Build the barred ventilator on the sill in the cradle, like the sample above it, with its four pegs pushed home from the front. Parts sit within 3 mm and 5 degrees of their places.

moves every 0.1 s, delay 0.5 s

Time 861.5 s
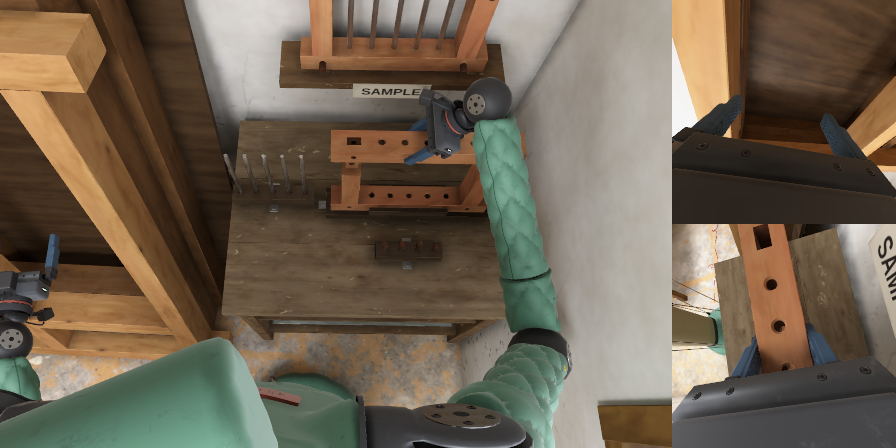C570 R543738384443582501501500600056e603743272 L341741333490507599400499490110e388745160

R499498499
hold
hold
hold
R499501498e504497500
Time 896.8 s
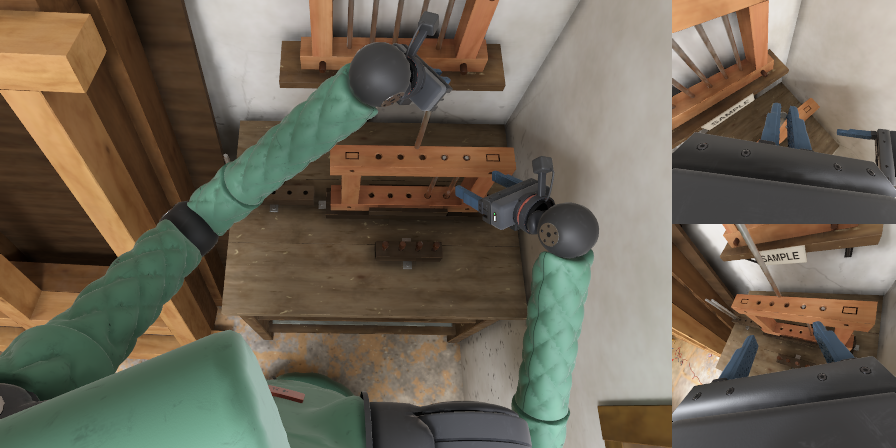C570 R572714352457561567589515543078e592755214 L553680386559566546562501421011e431726330

L499498499
hold
L499499499
L498503498
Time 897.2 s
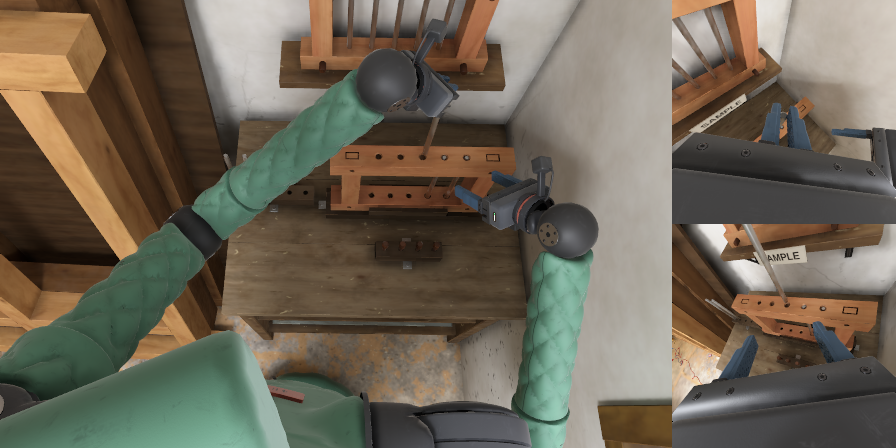C570 R572714352457561567589515543078e592755214 L555682385560566545560500420011e432728329

L497507498
L498508498
L498508498
L499511498
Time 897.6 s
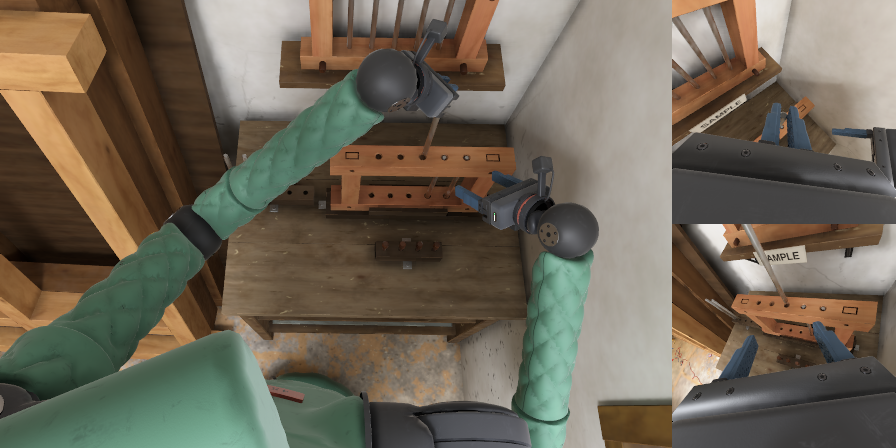C570 R572714352457561567589515543078e592755214 L555682385560566545560500420011e432728329

L499515499
L499524499
L498532498
L498539498
